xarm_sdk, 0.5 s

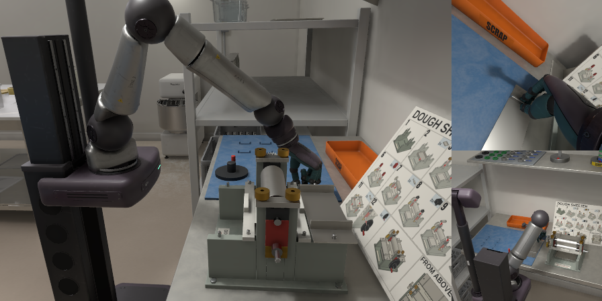R 578 4 27, -9 0 -100, 100 0 -9, 0, tips 15 38 125, 24 52 126, 6 53 124, -10 40 63, -21 39 57. Base. Camera 450 -843 439, -9 94 -34, 100 8 -2
arm.set_servo_cartesian([577.8, 3.7, 26.7, -174.8, 0.2, 90.0])
arm.set_gripper_position(0)
arm.move_thumb(14.7, 37.8, 124.9)
arm.move_index(23.6, 51.5, 126.0)
arm.move_middle(5.8, 52.6, 124.2)
arm.move_ring(-9.6, 40.0, 63.4)
arm.move_little(-20.8, 39.0, 57.2)
base.move(0.0, 0.0, 0.0)

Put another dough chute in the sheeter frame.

arm.set_servo_cartesian([577.7, 3.0, 50.5, -174.8, 0.2, 90.0])
arm.move_thumb(16.7, 55.8, 118.9)
arm.move_index(21.9, 45.0, 122.8)
arm.move_middle(5.4, 48.3, 121.7)
arm.move_ring(-9.5, 39.9, 58.5)
arm.move_little(-20.7, 39.3, 53.6)
